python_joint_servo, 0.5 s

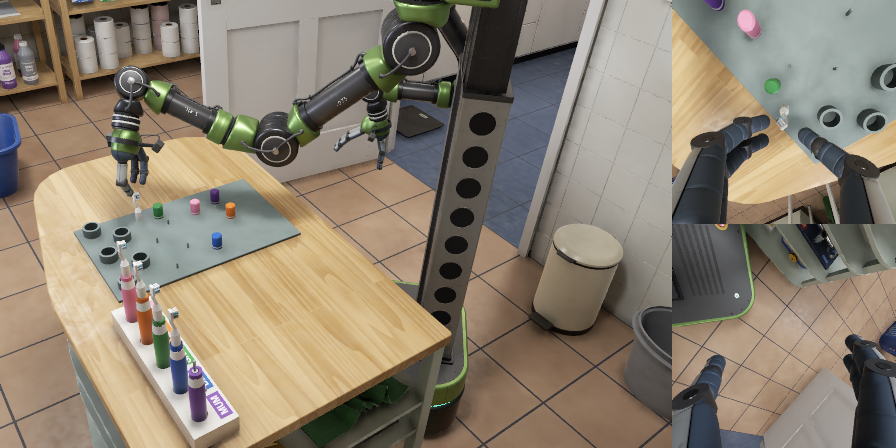R joints -1 -48 138 0 -109 0, 185 -220 760, 36 0 -93, 93 0 36, 126, tips 0 -75 146, 12 74 147, -12 74 147. L joints 6 41 75 -37 -106 -112, 680 336 935, 0 -7 -100, 4 100 -7, 31, tips 0 24 145, 12 -24 147, -12 -24 146. Torso joints 566. Base. Camera 103 1579 1806, 6 -80 -59, -99 -12 6
right.servo_j([-0.009, -0.843, 2.416, 0.003, -1.896, 0.006])
right.gripper.move(0.126)
right.move_thumb(0.000, -0.075, 0.146)
right.move_index(0.012, 0.074, 0.147)
right.move_middle(-0.012, 0.074, 0.147)
left.servo_j([0.100, 0.715, 1.301, -0.651, -1.847, -1.950])
left.gripper.move(0.031)
left.move_thumb(0.000, 0.024, 0.145)
left.move_index(0.012, -0.024, 0.147)
left.move_middle(-0.012, -0.024, 0.146)
torso.move(0.566)
base.move(0.000, 0.000, 0.000)

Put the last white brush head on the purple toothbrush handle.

left.servo_j([0.100, 0.677, 1.205, -0.633, -1.739, -1.868])
left.gripper.move(0.021)
left.move_thumb(0.000, 0.019, 0.145)
left.move_index(0.012, -0.019, 0.147)
left.move_middle(-0.012, -0.019, 0.146)
